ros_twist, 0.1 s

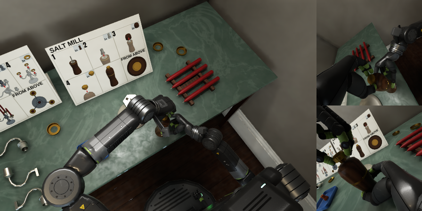R 437 -54 61, 32 88 -34, 94 -34 0, 38, tips 15 20 124, 25 72 125, 6 74 126, -10 43 56, -22 42 51. L 438 -53 177, 0 0 -100, -18 98 0, 29, tips 15 -25 124, 24 -69 126, 6 -68 126, -10 -43 56, -22 -41 51. Base. Camera 170 187 1055, 33 -25 -91, -50 -86 6

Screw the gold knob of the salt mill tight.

right_twist: {linear: {x: 0.000, y: 0.000, z: 0.000}, angular: {x: 0.00, y: 0.00, z: 0.00}}
right_gripper: {position: 0.023}
right_thumb: {thumb_x: 0.000, thumb_y: 0.000, thumb_z: 0.000}
right_index: {index_x: 0.000, index_y: 0.000, index_z: 0.000}
right_middle: {middle_x: 0.000, middle_y: 0.000, middle_z: 0.000}
right_ring: {ring_x: 0.000, ring_y: 0.000, ring_z: 0.000}
right_little: {little_x: 0.000, little_y: 0.000, little_z: 0.000}
left_twist: {linear: {x: 0.002, y: 0.004, z: 0.000}, angular: {x: 0.02, y: 0.01, z: 1.39}}
left_gripper: {position: 0.029}
left_thumb: {thumb_x: 0.000, thumb_y: 0.000, thumb_z: 0.000}
left_index: {index_x: 0.000, index_y: 0.000, index_z: 0.000}
left_middle: {middle_x: 0.000, middle_y: 0.000, middle_z: 0.000}
left_ring: {ring_x: 0.000, ring_y: 0.005, ring_z: 0.015}
left_little: {little_x: 0.004, little_y: 0.004, little_z: 0.018}
cmd_vel: {linear: {x: 0.000, y: 0.000}, angular: {z: 0.00}}
